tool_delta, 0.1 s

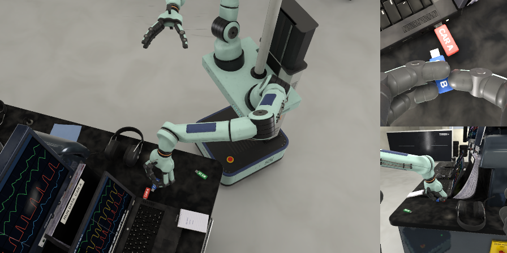R -127 1233 1130, -15 7 -99, -98 9 15, 152, tips 0 -92 177, 15 90 178, -15 90 178. L -170 1521 592, -26 89 -36, -76 4 64, 4, tips 0 17 160, 15 -2 156, -15 -17 162. Camera 2546, -1 87 50, 100 1 0

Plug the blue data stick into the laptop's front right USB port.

R500500500500500500500 L508496522503500495496t500492495i500499501m500513493
